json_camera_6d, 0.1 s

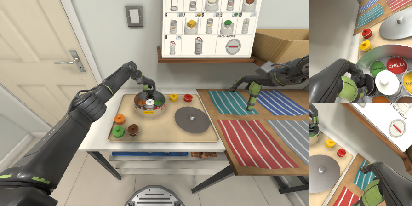R 360 -20 434, 0 73 68, 0 -68 73, 96, tips 15 -12 123, 23 106 124, 6 106 125, -10 40 66, -21 39 60. L -33 -61 708, -1 73 68, -91 28 -31, 17, tips 15 -31 125, 24 -64 125, 6 -62 125, -10 -43 56, -22 -41 51. Base. Head 0 43. Camera 1283, 0 -73 -68
{"right": {"position": [0.360, -0.020, 0.434], "rotation": [-1.000, -0.001, 0.001, 0.001, -0.683, 0.730], "gripper": 0.096, "thumb": [0.015, -0.012, 0.123], "index": [0.023, 0.106, 0.124], "middle": [0.006, 0.106, 0.125], "ring": [-0.010, 0.040, 0.066], "little": [-0.021, 0.039, 0.060]}, "left": {"position": [-0.033, -0.061, 0.708], "rotation": [0.421, 0.618, -0.664, -0.907, 0.281, -0.313], "gripper": 0.017, "thumb": [0.015, -0.031, 0.125], "index": [0.024, -0.064, 0.125], "middle": [0.006, -0.062, 0.125], "ring": [-0.010, -0.043, 0.056], "little": [-0.022, -0.041, 0.051]}, "base": [0.000, 0.000, 0.000], "head": [0.000, 0.752]}

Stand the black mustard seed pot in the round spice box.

{"right": {"position": [0.360, -0.020, 0.433], "rotation": [-1.000, 0.000, 0.001, 0.001, -0.684, 0.729], "gripper": 0.096, "thumb": [0.015, -0.012, 0.123], "index": [0.023, 0.106, 0.124], "middle": [0.006, 0.106, 0.125], "ring": [-0.010, 0.040, 0.066], "little": [-0.021, 0.039, 0.060]}, "left": {"position": [-0.033, -0.061, 0.708], "rotation": [0.421, 0.618, -0.664, -0.907, 0.282, -0.313], "gripper": 0.035, "thumb": [0.014, -0.022, 0.124], "index": [0.024, -0.072, 0.125], "middle": [0.006, -0.073, 0.125], "ring": [-0.010, -0.041, 0.062], "little": [-0.022, -0.041, 0.055]}, "base": [0.000, 0.000, 0.000], "head": [0.000, 0.752]}
